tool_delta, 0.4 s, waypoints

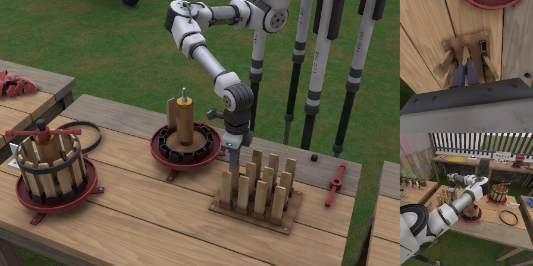R 97 868 967, 1 100 0, 39 0 92, 8. Base. Camera 1016, 0 62 78, 100 1 0

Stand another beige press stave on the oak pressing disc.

R508500432500500496492 B500500500
